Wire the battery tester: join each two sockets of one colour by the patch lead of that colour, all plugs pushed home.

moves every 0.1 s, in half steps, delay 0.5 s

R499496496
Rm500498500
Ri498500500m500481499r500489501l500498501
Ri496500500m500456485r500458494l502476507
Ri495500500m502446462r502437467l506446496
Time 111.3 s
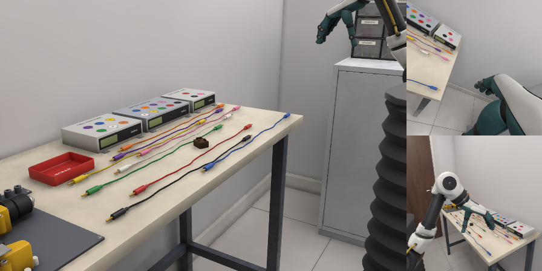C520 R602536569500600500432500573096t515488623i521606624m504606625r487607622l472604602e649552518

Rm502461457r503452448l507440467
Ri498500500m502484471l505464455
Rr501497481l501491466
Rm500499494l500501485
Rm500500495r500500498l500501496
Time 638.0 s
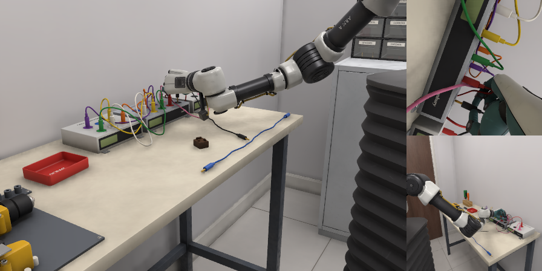C520 R476576582495530595400495497001t517535607i519555609m507546562r490543556l478542551e580549547

Rt505517490i501484489
hold
hold
hold
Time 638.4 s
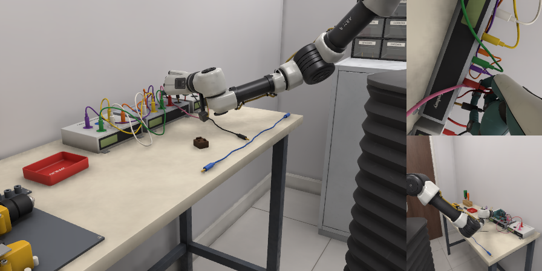C520 R476577581495530595400494497000t515535607i523555609m507546563r490543556l478542551e580549546

R501498498
R501492498t505516491i503485490
R499486502
R499478504502500499500
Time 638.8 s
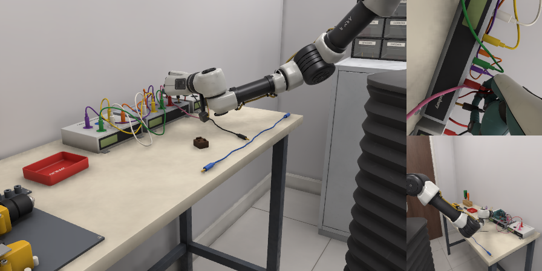C520 R476577581495530595400495497000t514535606i519555609m507546563r490543556l478542551e580549546

R501474504t503514492i503487491
R501474504t502509495i502491494m500500499
R501482502502500501500t502508497i502492496
hold
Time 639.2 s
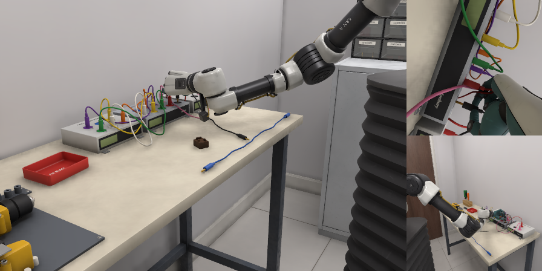C520 R476577581495531595400495497000t516535606i519555609m507546563r490543556l478542551e580549547

hold
Ri500492495
hold
hold
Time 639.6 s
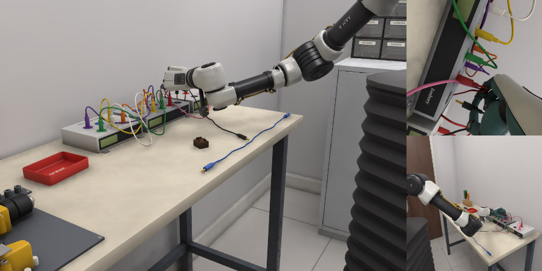C520 R476573582495530595400495496000t516535606i519555609m507546562r490543556l478542551e580547549

hold
R501496498
hold
hold
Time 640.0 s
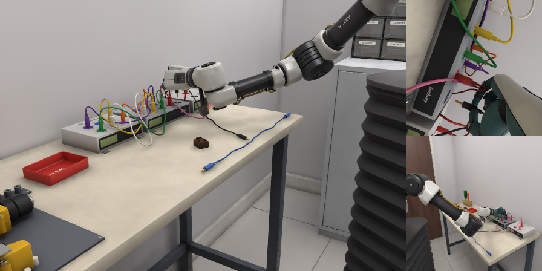C520 R476573582495529596400495497001t517535607i519555609m507546562r490543556l478542551e580547549

R501498498498510499500
R501498498496522501500
R501498498496532501500
R502500499494536500500
R502500499494538498500
R502498499494538498500
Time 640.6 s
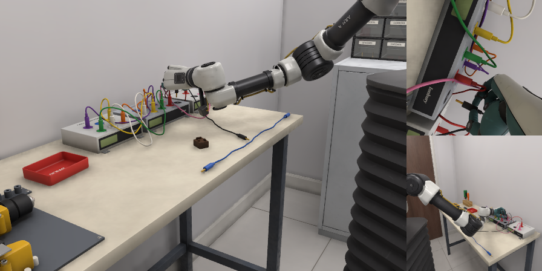C520 R476573582495529596400495497001t517535607i518555609m507546562r490543556l478542551e580547549

R502498499494538500500
R502500499494536500500
R502502499496526499500
R502504499498516499500
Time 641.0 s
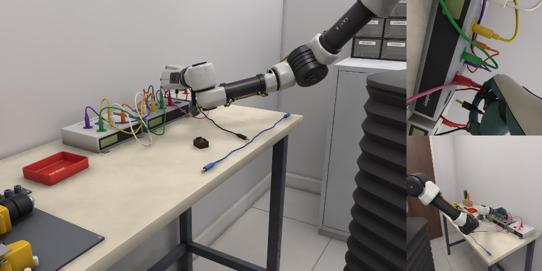C520 R477573582513532594401495515001t517535607i518555609m507546562r490543556l478542551e573550540

R504504501
R504504501
Rt502509496
R502500499t502510495i502490494
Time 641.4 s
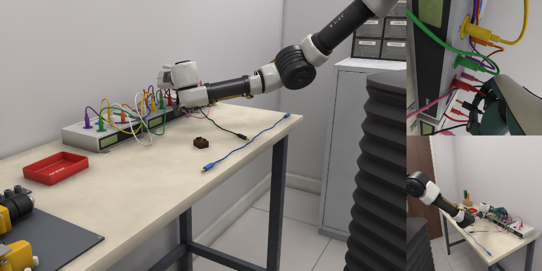C520 R477574582536536586408497540001t517535607i518555609m507546562r490543556l478542551e562548529

R502498499t502512494i502488493m500499501
Rt502514493i503487492
Rt502515491i502486490
Rt503517490i502484489
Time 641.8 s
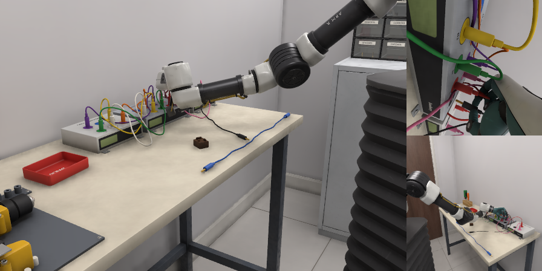C520 R478576582542537583411497546001t517535607i518555609m507546562r490543556l478542551e558547525

R502496499500502500500t502512494i502488493m500501499
Rt502509496i502491495
hold
hold
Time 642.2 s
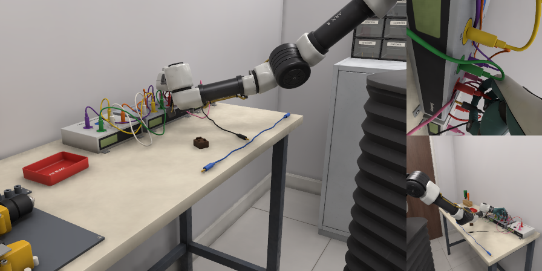C520 R478576582542537583411497546000t517535607i520555609m507545563r490543556l478542551e558547525

R504496501t502511494i500490493
Rt502512493i500488492m500499501
Rt502509495i498492494
hold
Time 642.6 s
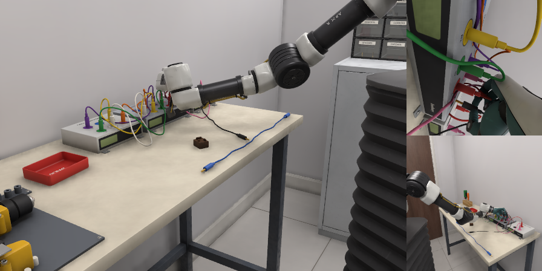C520 R478576582543537583412497547000t517535607i519555609m507546562r490543556l478542551e557547524

Rt502511495i501490494
Rt502509496i500491495
hold
hold
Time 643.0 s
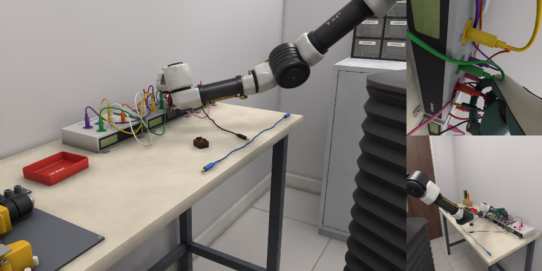C520 R478576582543537582412497547000t516535607i522554609m507545562r490543556l478542551e558547525

hold
R502498499
R504500499
R504502499
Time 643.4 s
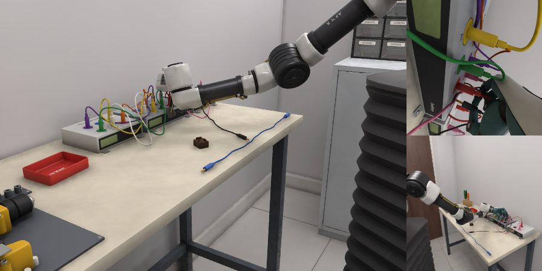C520 R478576582543537582412498547000t517535607i519555609m507545563r490543556l478542551e558547525

R504502501
R502502501
R502502499
hold
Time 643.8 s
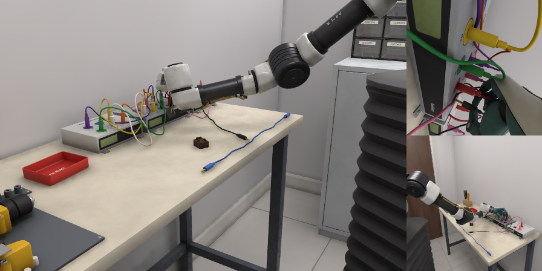C520 R478576582543537582412498547000t517535607i519555609m507545563r490543556l478542551e557547525

R504498499t502510495
Rt502512494i502489493
Rt502513493i502487492
Rt502515492i503486491
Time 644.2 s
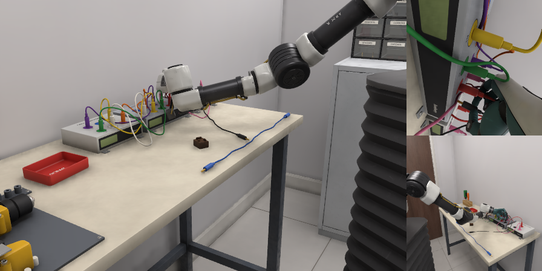C520 R478578582543537582412497547000t517535607i519555609m507545563r490543556l478542551e557547524

Rt503516491i504485490
R502498499499494502500i503485490
R501498496495486503500t502511494i502489493m500501499
R502498494493478504500t502510495i502491494
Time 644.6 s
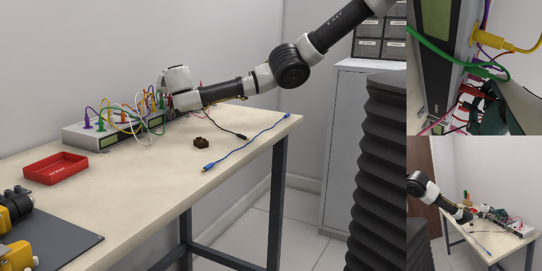C520 R478578582543537582412497547000t516535607i518555609m507545563r490543556l478542551e557547524

R502500492490474506500t502511495i501489493
R503502490493478504500t503513493i500487491
Rt503514493i503486491
Rt503516491i503485489
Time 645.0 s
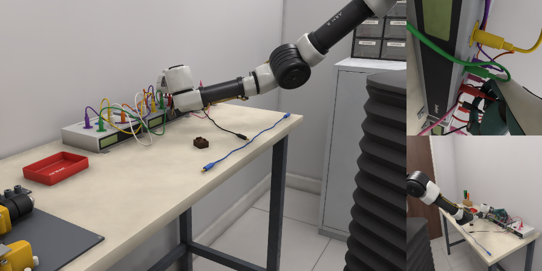C520 R478578582540538583411497545000t516535607i519555609m507545563r490543556l478542551e558547525

Rt504517490i504483488
hold
hold
hold
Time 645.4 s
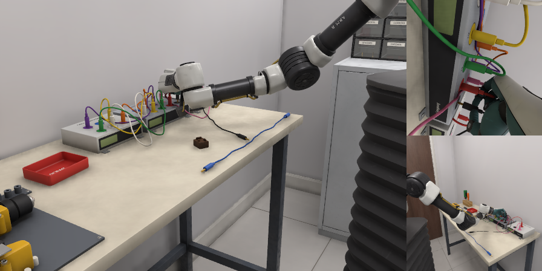C520 R477579581527543586405496531000t516535607i518555609m507546562r490543556l478542551e566550532

hold
Rt504520488i505481486m500499501
Rt505527480i506475478
R501500498t506528479i507474477
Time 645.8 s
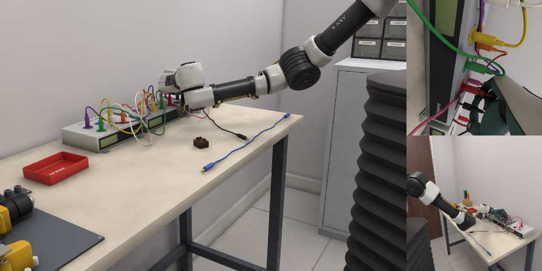C520 R477579581526543586405496531000t516535607i518555609m507546562r490543556l478542551e567550533

R502502499
R502504499498500499500t506528479
R503506497
R501504496
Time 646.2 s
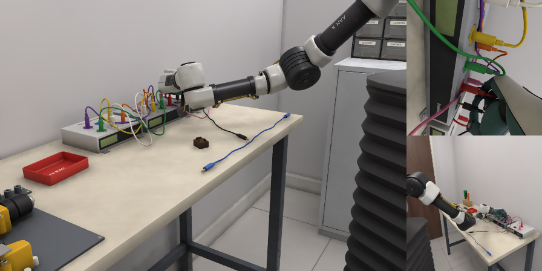C520 R477579581526543586405496531000t516535607i518555609m507545563r490543556l478542551e567550533

R501504496
hold
hold
R502502499
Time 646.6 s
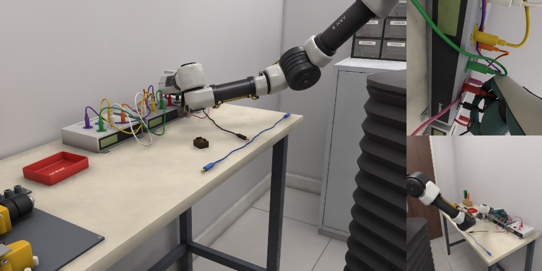C520 R477580581526544586405497531000t516536606i518556609m507545563r490543556l478542551e567550533

R501500498t505522485i505479483m500500502r500499502l500499501
R501498498t503508495i502493494m499499507r500498506l501498505
R501496498t502498500i500504498m499499508r500499506l500499505
R502492501502500501500t502496500i499506498r500499507l501499506
R502486501i499506499m500500505r500499505
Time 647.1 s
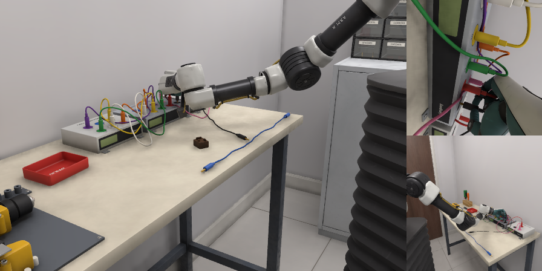C520 R477580581526544586405496531000t515536606i518556609m507545563r490543556l478542551e567550533

R501480502t501497500m500500502l501499503
R502478501t500499500m500500502
R502478501t500501500i499502501
R502482501t500501500i499501501
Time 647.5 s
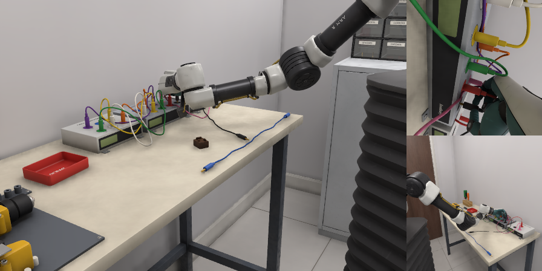C520 R477580581526544586405497531001t517535606i519558608m506543570r490541562l478540556e567550533

R502488501
hold
R502494499
Ri500499500
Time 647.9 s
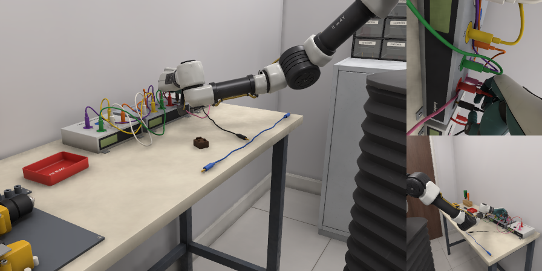C520 R477577582526543586405496531006t518532606i518562607m506543573r490540566l479539559e567550534

hold
Rt500504500i501495500
hold
Ri501495500
Rt500502500i500495500
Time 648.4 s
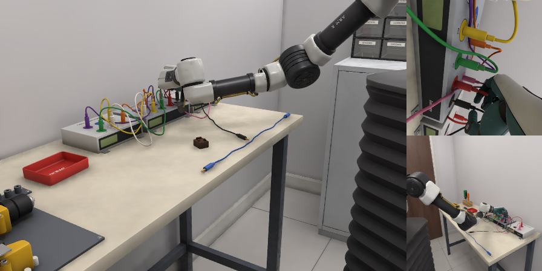C520 R477576582526543586405496531005t518533606i518563608m506543574r490540566l479539559e567549535

Rt500497500i500495500
R502498499t500497500i500499500
R503502497t500500499i500498498
R503508497t500506498i501495497m500500497r500500497l500501498
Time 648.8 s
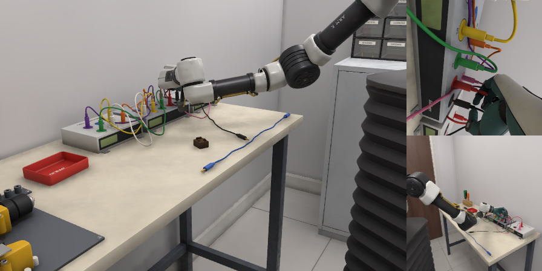C520 R477575582526543586405496531000t518536606i519558608m506543574r490540566l479539559e567549535

R505512497498500499500t500507497i501494497l501500497
R505516497t501505498m500500497r500500497l501500497
R507520498499500498500t501505498m500500497r500500497l501500498
R507524498i501495498m500500497r500500497l500500498
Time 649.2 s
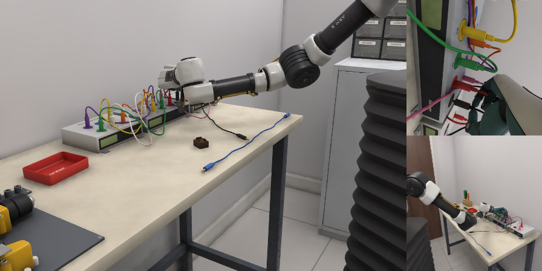C520 R477576582526543586405496531000t518534606i519555608m506543574r490540566l479539559e567549535

R506526500499500498500t501505498m500500497r500500497l500500498
R506528500m500500497r500500497l500501498
R506530500
R506532500i501494498m500500497r500501498l500501498
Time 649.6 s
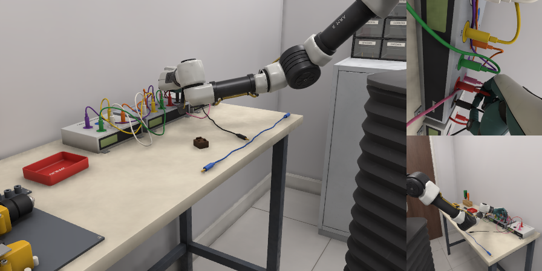C520 R477577581526544586405496531000t517537605i519553607m506543570r490540562l479539556e567550534

R506524500
R504512501
R502506501m500501499r500501499l500501499
R502504501501500498500
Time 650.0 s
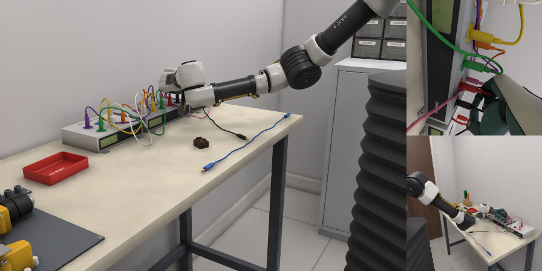C520 R477578581526543586405496531000t517537605i519554607m506543566r490540559l479540554e567550533

hold
Rt501506498m500501499r499501499
hold
hold
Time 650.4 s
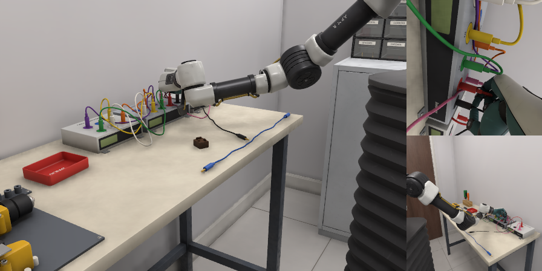C520 R477578581526544586405496531000t517537605i519553607m506544564r490541557l478541552e567550533

R504502499t501503499i500499499m500500502r500500502l500500501
R504500499t500497500i499506500m500499504r500499504l501498503
R502498499t500493501i498511501m500499507r500500506l501498507
R501494498t500492501i498511501r500499504
R502478492502500501500t501493501i499509500
R502458484500500500500t500498500i499506500m500500502r500500502l500500502
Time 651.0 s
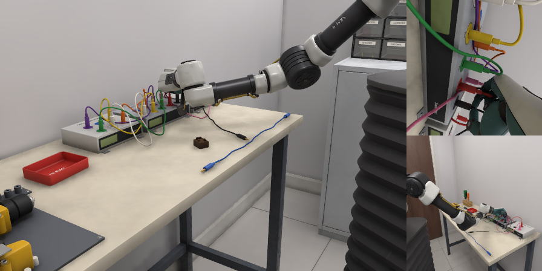C520 R477578581526544586405496531000t517537606i519553607m506545562r490542556l478541551e567550534

R510438470488494499500m500499505r500500502
R519430451476490496500t500501500i500500501r500500502
R535436429469486494500i500498500
R549452409467484493500i500497500r500499501
